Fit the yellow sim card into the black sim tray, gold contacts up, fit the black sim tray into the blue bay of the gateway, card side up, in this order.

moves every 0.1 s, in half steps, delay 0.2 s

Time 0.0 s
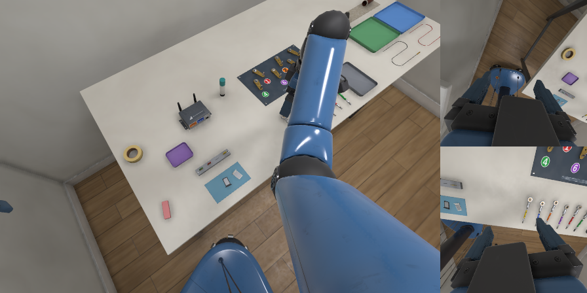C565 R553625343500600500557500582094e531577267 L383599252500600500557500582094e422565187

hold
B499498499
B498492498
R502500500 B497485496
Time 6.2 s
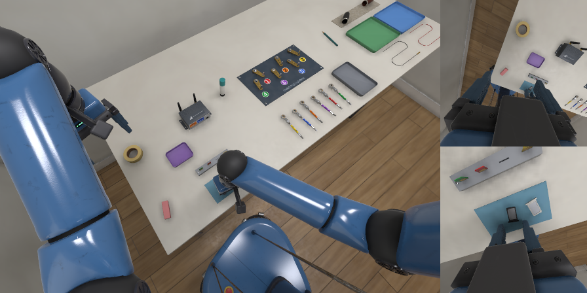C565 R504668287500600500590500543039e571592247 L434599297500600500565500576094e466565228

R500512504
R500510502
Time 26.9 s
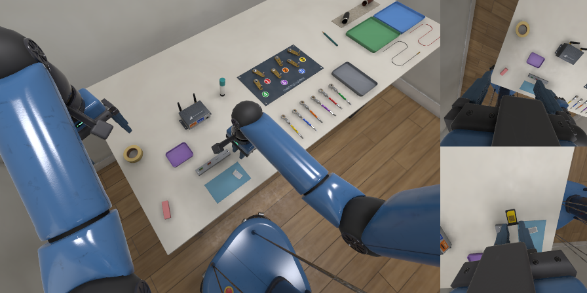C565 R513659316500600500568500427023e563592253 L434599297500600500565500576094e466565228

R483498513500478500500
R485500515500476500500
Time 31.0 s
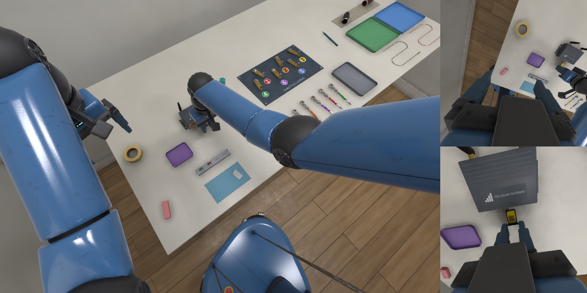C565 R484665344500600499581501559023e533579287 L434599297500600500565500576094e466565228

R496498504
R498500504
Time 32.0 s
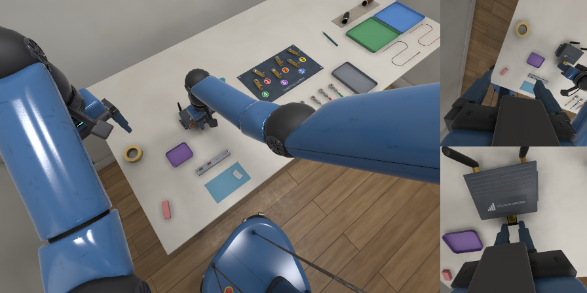C565 R482665348500600499580501560024e530575292 L434599297500600500565500576094e466565228

R493500508
R493500508
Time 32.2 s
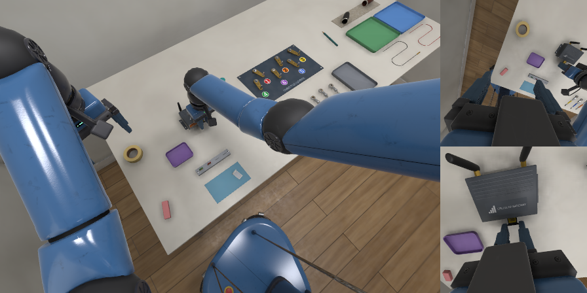C565 R481665349500600499580501560024e529574293 L434599297500600500565500576094e466565228

R493498508
R493498508
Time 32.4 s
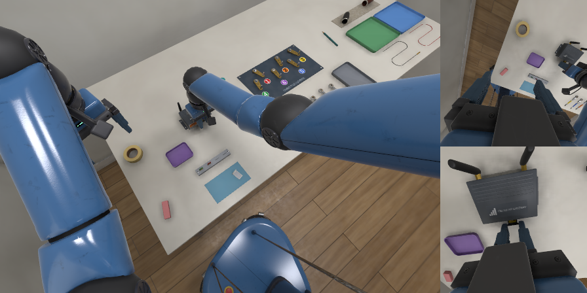C565 R480665350500600499580500560023e528573294 L434599297500600500565500576094e466565228

R496498506
hold
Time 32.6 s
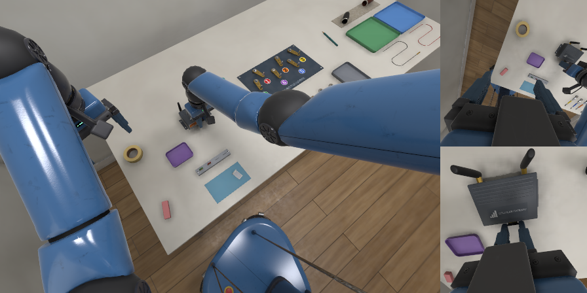C565 R480665350500600499580500560023e526572295 L434599297500600500565500576094e466565228

hold
hold
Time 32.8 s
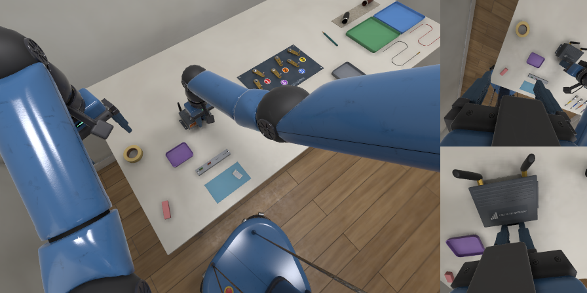C565 R479665351500600499580501560023e526570297 L434599297500600500565500576094e466565228

hold
R498498500500500500510
R498498500500500500506
hold
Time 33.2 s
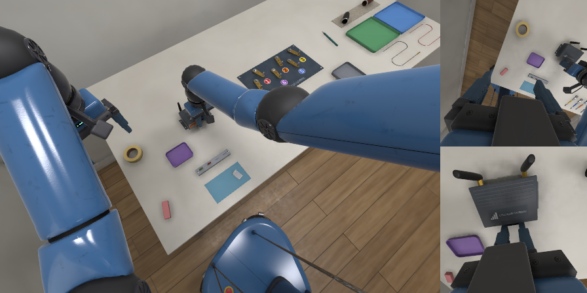C565 R479665351500600499580501560023e526570297 L434599297500600500565500576094e466565228

hold
hold
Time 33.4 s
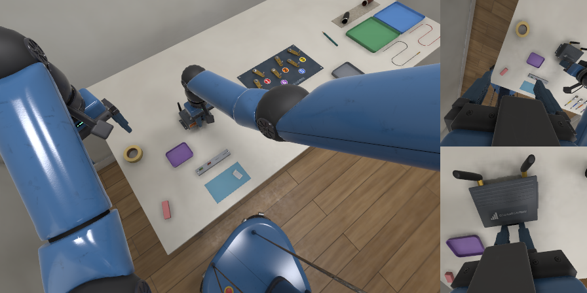C565 R479665351500600499580500560023e525570297 L434599297500600500565500576094e466565228

hold
R502500498
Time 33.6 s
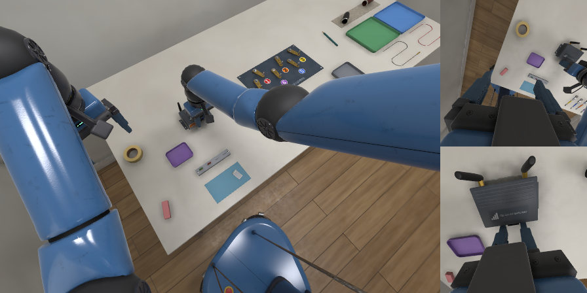C565 R479665351500600499580501560029e525570297 L434599297500600500565500576094e466565228

R506502494
R511504487
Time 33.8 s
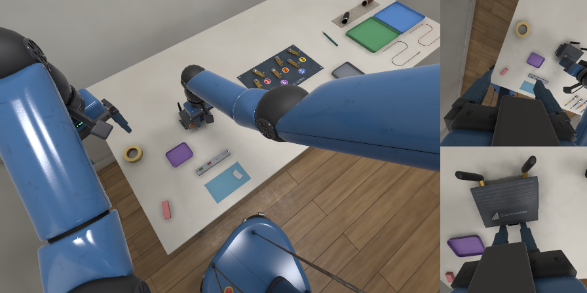C565 R479665351500600499580501560029e525570297 L433599297500600500565500576094e466565228

R509502489
hold
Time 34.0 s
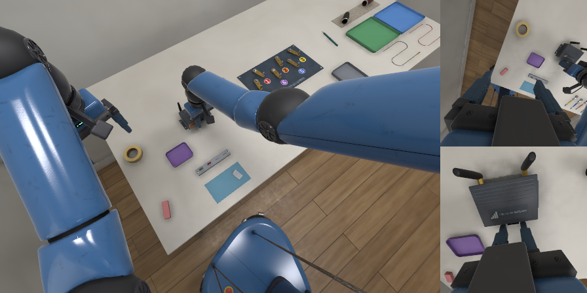C565 R480665350500600499580501560029e526571296 L434599297500600500565500576094e466565228

hold
R500500500500500500483
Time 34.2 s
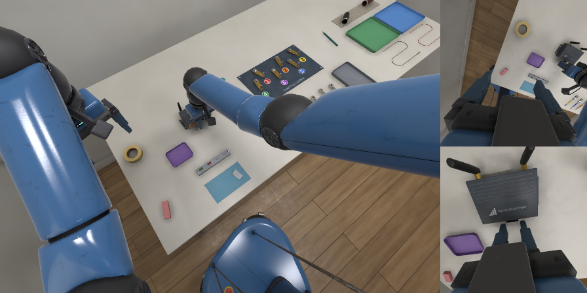C565 R481665349500600499580501560029e527573294 L434599297500600500565500576094e466565228

hold
hold
hold
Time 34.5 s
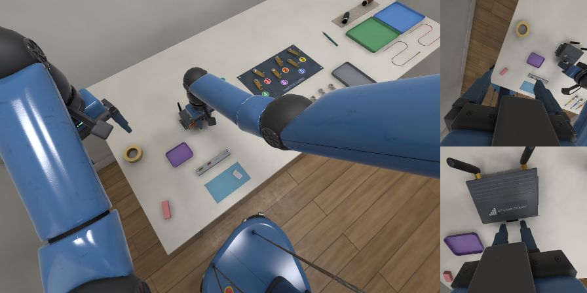C565 R481665349500600499580501560029e528573294 L434599297500600500565500576094e466565228

hold
hold
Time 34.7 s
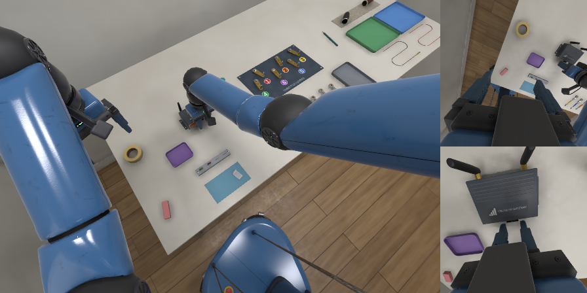C565 R480665349500600499580501560029e528573294 L434599297500600500565500576094e466565228

hold
R498500502
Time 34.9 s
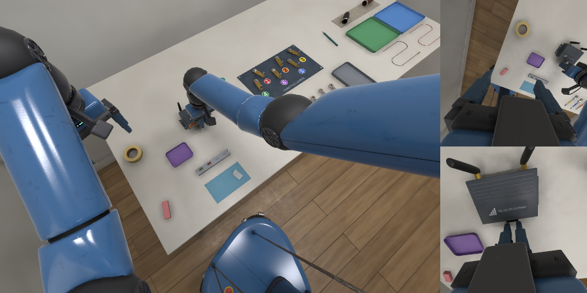C565 R481665349500600499580501560012e528573294 L434599297500600500565500576094e466565228

R496500506
R495498508
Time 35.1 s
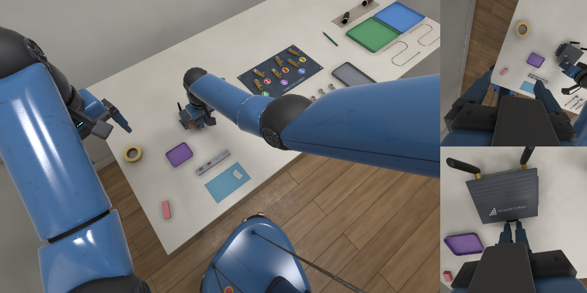C565 R481665349500600499580501560012e528573294 L434599297500600500565500576094e466565228

R496498506
R494498506
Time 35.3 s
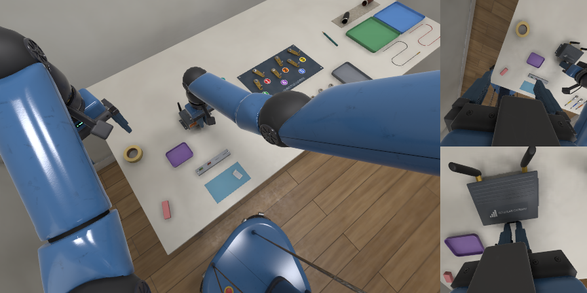C565 R480665350500600499580501560012e527572295 L434599297500600500565500576094e466565228

R496500506
R498500504
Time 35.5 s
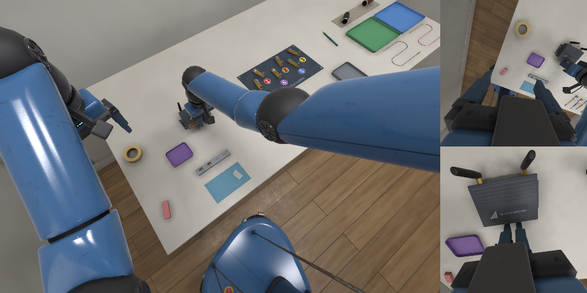C565 R479665351500600499580501560012e526571296 L434599297500600500565500576094e466565228

hold
hold
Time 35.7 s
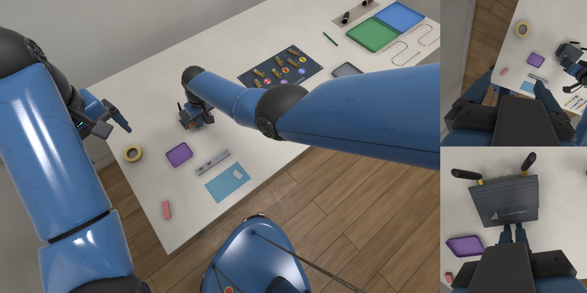C565 R479665351500600499580501560012e525570297 L434599297500600500565500576094e466565228

R496498506
hold
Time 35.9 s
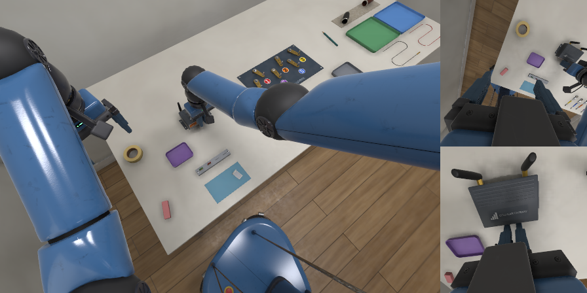C565 R479665351500600499580501560012e525569297 L434599297500600500565500576094e466565228

R496498506502500502500
hold
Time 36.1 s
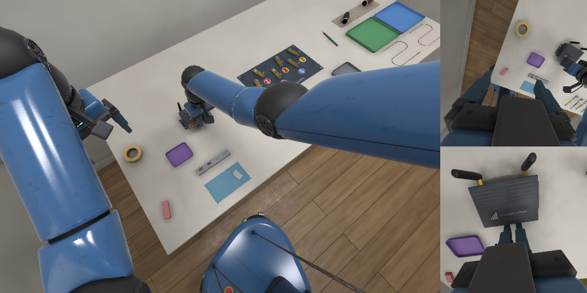C565 R479665351500600499580501560012e525569298 L434599297500600500565500576094e466565228

hold
R502500498
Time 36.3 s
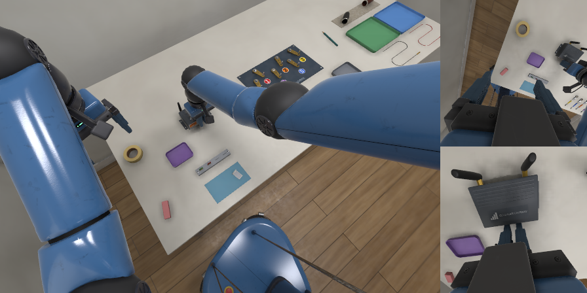C565 R479665351500600499580501560012e525569298 L434599297500600500565500576094e466565228

R509496489
R520484473
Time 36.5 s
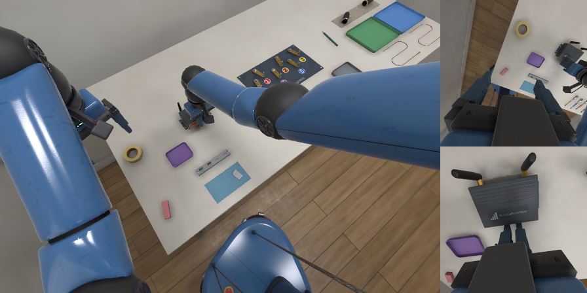C565 R479665351500600499580501560012e525569298 L434599297500600500565500576094e466565228

R529472462500500500528
R527464462
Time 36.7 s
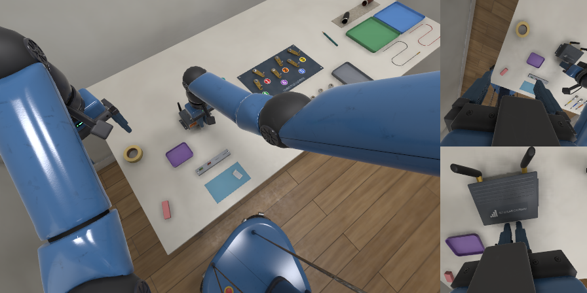C565 R480664349499600499580501560012e527572295 L433599297500600500565500576094e466565228

R520462471
R513470483
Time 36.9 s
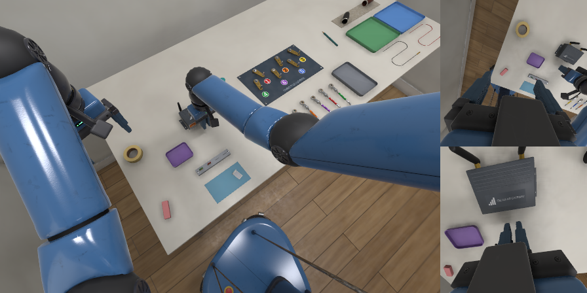C565 R484661345499600499580501560012e532578288 L433599297500600500565500576094e466565228

R507482490
hold
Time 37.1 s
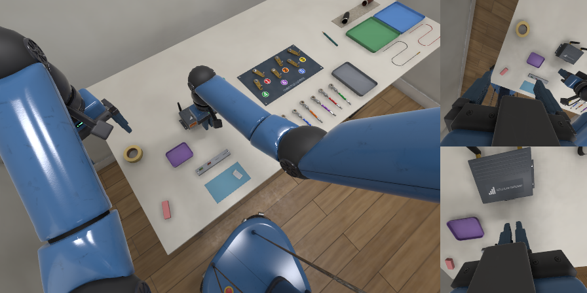C565 R486656342499600500580501560022e537582283 L434599297500600500565500576094e466565228

R500498498
hold
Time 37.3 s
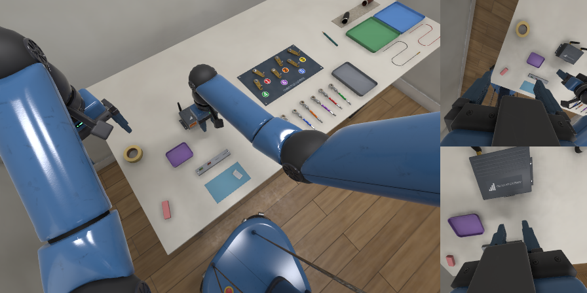C565 R486655342499600500580501560041e538583282 L434599297500600500565500576094e466565228

hold
hold
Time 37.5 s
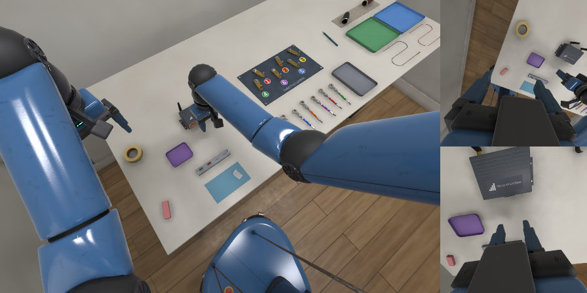C565 R486655342499600499580501560040e538583282 L433599297500600500565500576094e466565228

hold
hold
